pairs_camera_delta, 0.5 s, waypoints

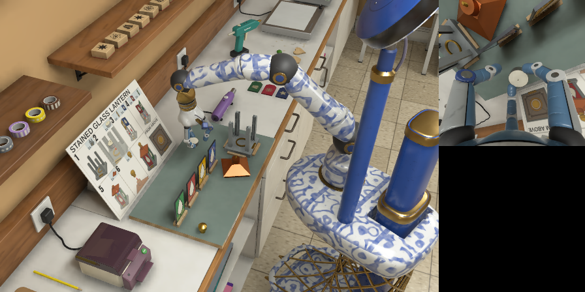R -80 -24 1719, 16 73 66, -98 18 4, 42, tips 0 -29 146, 25 15 147, -25 14 146. Base. Camera 1230, 0 -76 -65

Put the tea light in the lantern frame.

position x=+176 y=-103 z=+11 rotation rx=+0.2 ry=+16.3 rz=+21.5 grip=-1 thumb thumb_x=+0 thumb_y=+1 thumb_z=+0 index index_x=-3 index_y=+0 index_z=+0 middle middle_x=+3 middle_y=-1 middle_z=-1 | base forward=+0 left=+0 turn_left=+0.0
